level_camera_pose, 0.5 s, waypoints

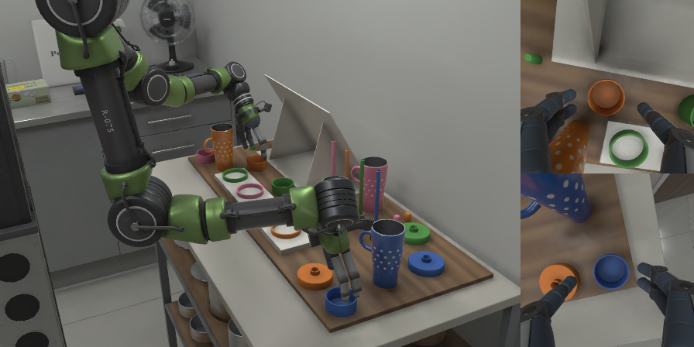R 136 713 988, 18 98 7, 26 2 -97, 86, tips 0 -52 146, 12 50 147, -12 50 147. L -42 718 1693, 15 99 8, 48 0 -88, 86, tips 0 52 145, 12 -51 147, -12 -51 147. Base. Camera 1698, -2 43 90, 100 4 0
R534678497518598507526502403086t500500500i500500500m500500500 L489680673515599508548500412086t500500500i500500500m500500500 B500500500

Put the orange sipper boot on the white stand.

R534680496517598504524500403086 L489681673515599508548500412085
